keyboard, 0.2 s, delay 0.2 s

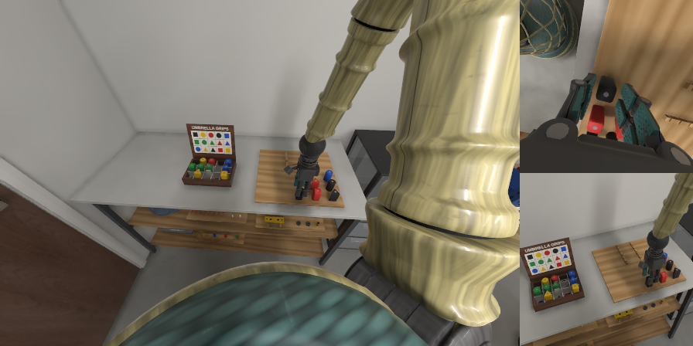R 176 580 473, 0 100 0, 7 0 100, 44. Base. Head -24 46. Camera 660, 0 72 70, 100 0 0

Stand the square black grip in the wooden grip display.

-
